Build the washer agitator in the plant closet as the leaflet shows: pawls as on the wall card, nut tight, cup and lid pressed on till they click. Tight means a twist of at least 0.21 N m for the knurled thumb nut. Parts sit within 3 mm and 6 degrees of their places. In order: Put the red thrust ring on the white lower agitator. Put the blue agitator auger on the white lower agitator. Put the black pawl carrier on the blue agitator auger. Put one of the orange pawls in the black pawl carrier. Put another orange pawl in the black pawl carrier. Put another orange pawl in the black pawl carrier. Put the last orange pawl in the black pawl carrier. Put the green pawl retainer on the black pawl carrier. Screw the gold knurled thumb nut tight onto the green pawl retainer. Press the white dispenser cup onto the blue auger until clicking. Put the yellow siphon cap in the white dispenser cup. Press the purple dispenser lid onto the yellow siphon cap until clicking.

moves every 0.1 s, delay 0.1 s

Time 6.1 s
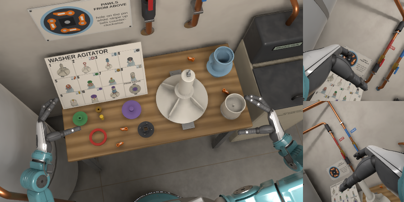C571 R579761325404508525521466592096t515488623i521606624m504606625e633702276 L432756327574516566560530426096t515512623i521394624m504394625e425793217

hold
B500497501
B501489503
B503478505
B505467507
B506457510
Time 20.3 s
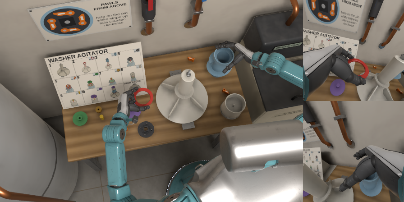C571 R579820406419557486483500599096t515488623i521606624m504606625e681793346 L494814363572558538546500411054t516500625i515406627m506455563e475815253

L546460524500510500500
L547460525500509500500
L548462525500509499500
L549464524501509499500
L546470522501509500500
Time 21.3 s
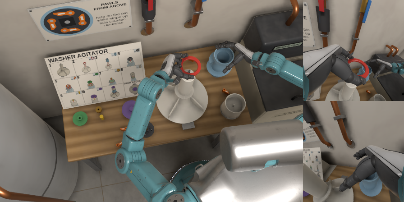C571 R579820406419557486483500599096t515488623i521606624m504606625e681793346 L538785382580558514517500401054t518500624i515406627m506455563e482801296

Le499500499
hold
L500500500
L500502500
L500508500t499492501
L499516499
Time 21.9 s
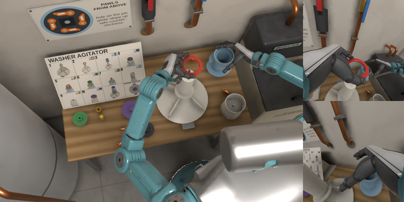C571 R579820406419557486483500599096t515488623i521606624m504606625e681792346 L539785382580558514517500401054t518500624i515406627m506455563e481800296

L498523499
L499527500
L500528500
L500526500
L499521500
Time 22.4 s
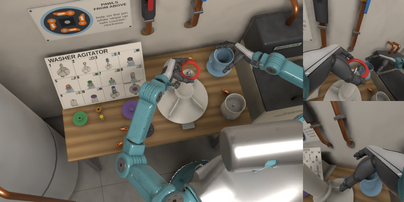C571 R579820406419557486483500599096t515488623i521606624m504606625e681792346 L539796382580558513517500401054t517500625i515406627m506455563e482805292

L499518500
L500516500
L500513500
L500512500
L500513500
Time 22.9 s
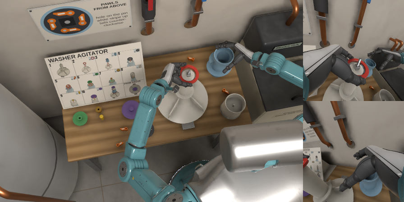C571 R579820406419557486483500599096t515488623i521606624m504606625e681792346 L538805382580558514517500401054t517500625i515406627m506455563e484809288

L500519500
L500527501t497492501
L501538501
L502535502t498497500i500496499
L504540498m500501502
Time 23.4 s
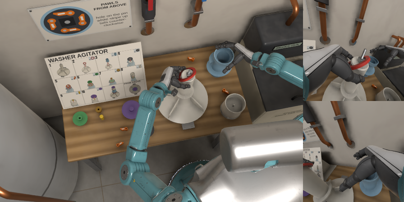C571 R579820406419557486483500599096t515488623i521606624m504606625e681793346 L537815383580558515517501402046t516493625i516409628m506454561e485812285

L507533498m500501503
L502515500t500498500i500498500
Lt499504499i499487497m500501503
Lt499500499i499492497m500501511
Lt500499499m500501510
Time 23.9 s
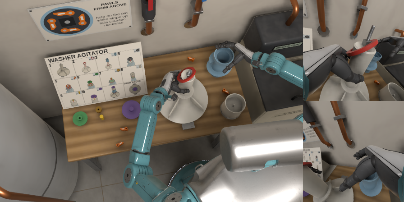C571 R579820406419557486483500599096t515488623i521606624m504606625e681793346 L539828382580558514517500401046t515492625i516408627m506455564e488815282

L500500500t500496500i500502499
Lt500495500i500504500
Lt500495500i500505500
Li500505500
Lt500502500i500505500
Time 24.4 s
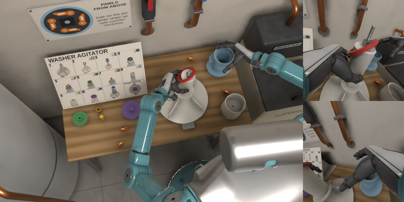C571 R579820406419557486483500599096t515488623i521606624m504606625e681792346 L539828382580558514517500401043t515490624i515407625m506456574e488815282

Lt500502500i500505500
Li500505500
Li500505500
Li500505500
Li500505500
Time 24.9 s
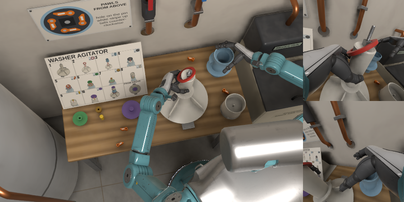C571 R579820406419557486483500599096t515488623i521606624m504606625e681792346 L539828382580558514517500401040t515491624i515414625m506456574e488815282

Li500505500
Li500505500
Li500505500
Lt500497500i500503500
Lt501493500i501507500m500500497
L497500499i501506500
L489500497t500503501i500496501m500500498
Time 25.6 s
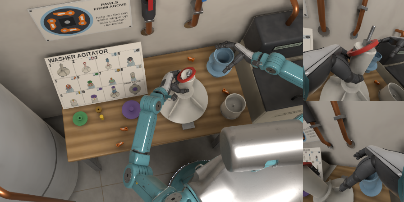C571 R579820406419557486483500599096t515488623i521606624m504606625e681792346 L539828382580558514517500401036t515490624i515420625m506456574e488815282

L478499496t500515501i500483501m500500502
L469498494t500521499i500480499m500500503
L469496495499500498500t500516498i500482497
L477492497495499494500i500491498
L485490500491498491500
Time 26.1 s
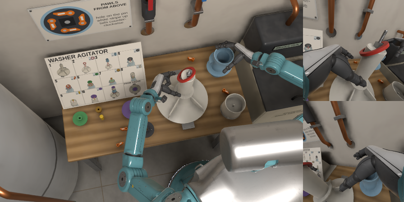C571 R579820406419557486483500599096t515488623i521606624m504606625e681792346 L527827380581557514517499401063t515507625i515402626m506456574e482813279

L492488503489498488500
L496487503488498487500
L498486504488498487500
L499487504488497487500
L500486504488497486500
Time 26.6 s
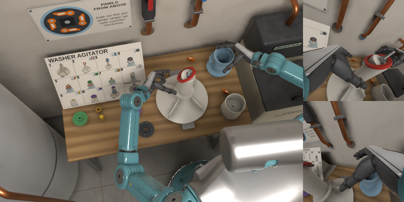C571 R579820406419557486483500599096t515488623i521606624m504606625e681792346 L523820381591542507518476405068t515509624i515397625m506456574e481810283

L499486503487497486500
L499486503487498487500
L500487503488498487500
L500488503489498488500
L500489503491498490500
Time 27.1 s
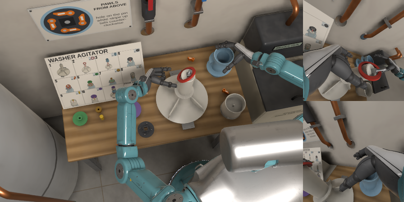C571 R579820406419557486483500599096t515488623i521606624m504606625e681793346 L523812383598519504513451414068t515509624i515397625m506456574e481807288

L500492502493498492500
L500495501496499495500
L500497500498500498500
L500499500
hold
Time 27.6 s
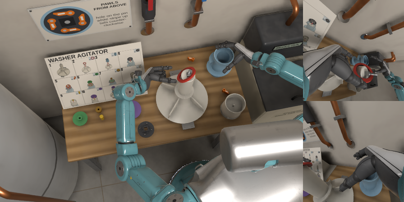C571 R579820406419557486483500599096t515488623i521606624m504606625e681793346 L523808384600508505509440420068t515509624i515397625m506456574e481806290

hold
L507502500501500500500
L516504500
L521505500502499500500
L521505500
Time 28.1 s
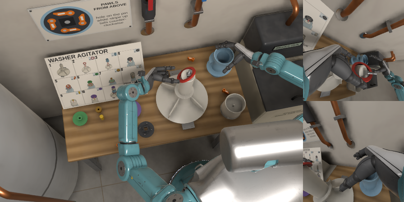C571 R579820406419557486483500599096t515488623i521606624m504606625e681793346 L527809384600508505509441420068t515509624i515397625m506456574e483807290

L519503501
L517502501
L513502501
L510501500
L506500500
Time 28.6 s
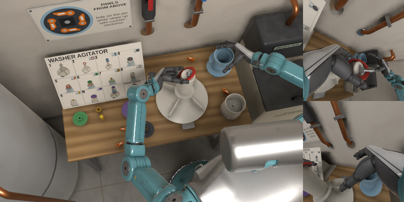C571 R579820406419557486483500599096t515488623i521606624m504606625e681792346 L536810384600508506509442419068t515509624i515397625m506456574e486810290

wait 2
Lt500492501i500505501
hold
Li500506500
Lt500496500i500504500
Lt500501500i500504500
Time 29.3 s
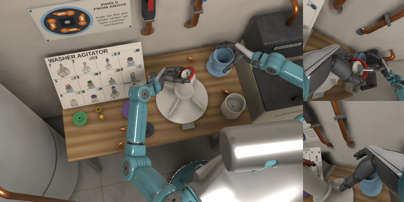C571 R579820406419557486483500599096t515488623i521606624m504606625e681792346 L537810384600508506509442419057t515503625i515404625m506456574e487810290

Li500505500
hold
Li500499500
Lt500495501i500503501m500500499
Lt500490501i500507501m500500497
Li500508501
Lm500500497
Lm500500497
Lm500500497
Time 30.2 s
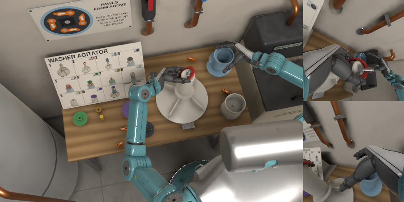C571 R579820406419557486483500599096t515488623i521606624m504606625e681792346 L537810384600508506509442419054t516501625i515408626m506456571e487810290

Lm500500497
L500500500501500501500
L500498500503500503500t499493501m500500497
L501496500505500506500
L501494500507500509500m500500497
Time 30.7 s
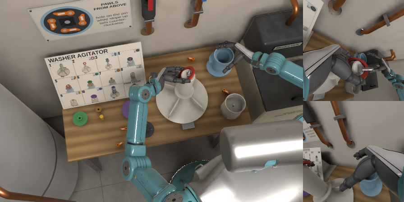C571 R579820406419557486483500599096t515488623i521606624m504606625e681793346 L537810384599511506511444418054t515501625i515408626m506456567e487810290

L501493499509500511500
L501493499510500512500t501493501m500499497
L501493499510500512500
L501493498509500512500
L502493498509500512500
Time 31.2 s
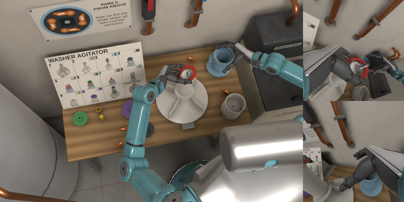C571 R579820406419557486483500599096t515488623i521606624m504606625e681792346 L538807384595530509521462410055t515501625i515408626m506455563e484809289

L502494498510500511500
L502495498510500511500
L502496498509500512500
L502495499510500512500e494497498
L502496498509500511500
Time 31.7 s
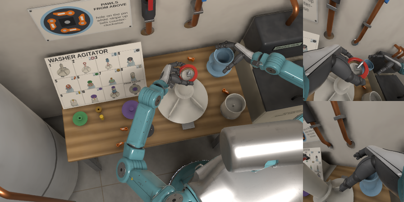C571 R579820406419557486483500599096t515488623i521606624m504606625e681792346 L538805383587547517527484405055t515501625i515408626m506455563e482808287

L502497498508500510500
L502498499507500508500
L502499499505500506500
hold
L500500500501500501500
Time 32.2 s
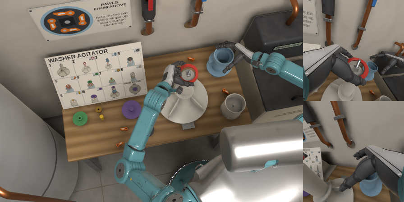C571 R579820406419557486483500599096t515488623i521606624m504606625e681793346 L539804382579556523528501404055t515501625i515408626m506455563e481808286

hold
hold
L500500500499500501500
L500501500
L501501500498500501500
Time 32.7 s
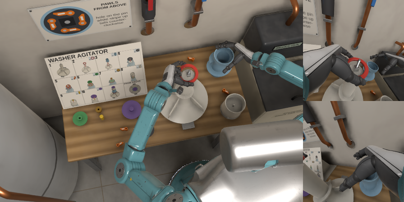C571 R579820406419557486483500599096t515488623i521606624m504606625e681793346 L539804382578558523528501404055t515501625i515408626m506455563e481808287

L501501499498500502500
hold
L500501500499500502500
L500501500498500502500
hold
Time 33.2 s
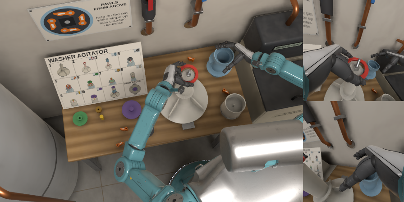C571 R579820406419557486483500599096t515488623i521606624m504606625e681793346 L539805382577561522528499404055t515501625i515408626m506455563e481807288

L501501500498500501500
L501501500498500502500
hold
L500501500499500501500
L500504500
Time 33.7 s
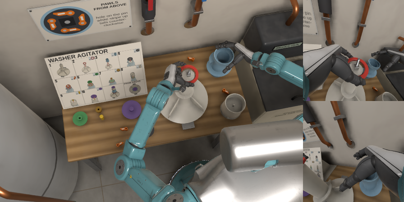C571 R579820406419557486483500599096t515488623i521606624m504606625e681793346 L539805382575563520528497404055t515501625i515408626m506455563e481806289

L500506500
L500508500
L500508500
L500507500
L500507500
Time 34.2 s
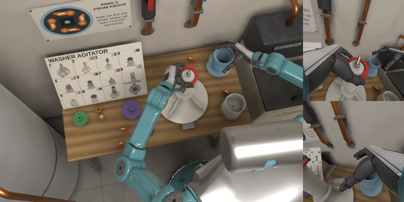C571 R579820406419557486483500599096t515488623i521606624m504606625e681793346 L539808382575563520528497404055t515501625i515407626m506455563e481807288

hold
hold
hold
L500505500
L500510500
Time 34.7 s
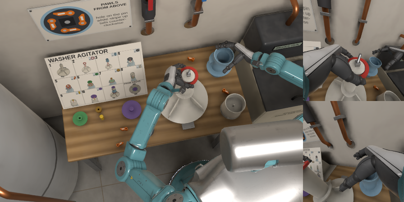C571 R579820406419557486483500599096t515488623i521606624m504606625e681793346 L539810382575563520528497404055t516501625i515407626m506455563e481808288

L500513500
L500515500
L500520500
L500523500
L500524500
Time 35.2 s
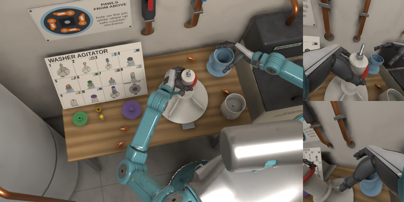C571 R579820406419557486483500599096t515488623i521606624m504606625e681793346 L539819382575563520528497404055t516501625i515407626m506455563e483810285

L500524500
L500524500
L500524500
L500524500
L500524500
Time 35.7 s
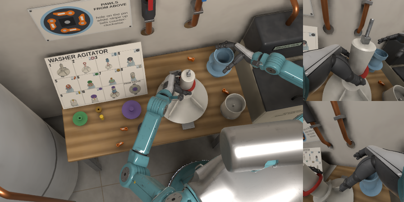C571 R579820406419557486483500599096t515488623i521606624m504606625e681793346 L539830382575563520528497404055t516501625i515407626m506455563e485814282

L500524500
L500523501t499494500i501508500
L500521500
L500518500e501501499
L500514500
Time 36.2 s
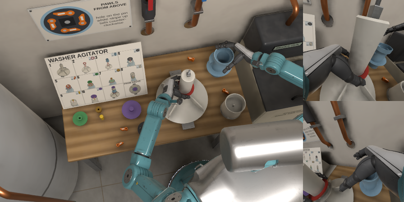C571 R579820406419557486483500599096t515488623i521606624m504606625e681793346 L540843382575563520528497404055t515502624i516408625m506455563e488816280

L499511500
L500509500
L500507500
hold
hold
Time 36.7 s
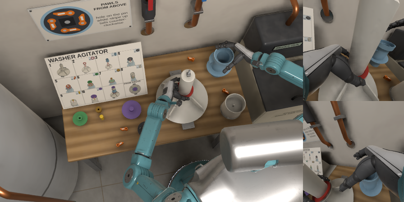C571 R579820406419557486483500599096t515488623i521606624m504606625e681793346 L540848383575563520528497404055t515502624i516408625m506455563e488816280

L500501500t501493501
hold
hold
L500501500499499500500t500496501i499503501
Lt499500500i499500500
Lt500501500i500499500
